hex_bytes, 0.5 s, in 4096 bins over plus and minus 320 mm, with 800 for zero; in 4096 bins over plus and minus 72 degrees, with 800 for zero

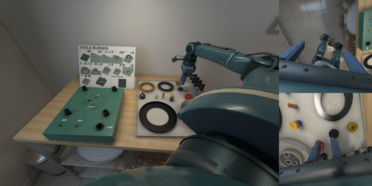R 283 382 577, -2 100 1, 20 0 98, 27. L -373 125 -38, 0 100 0, 49 0 87, 110. Base. Head -41 40. Camera 1335, 0 64 77, 100 0 0

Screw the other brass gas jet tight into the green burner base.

6CD88A85B8038046E5C06800800800800800800000800800800800800
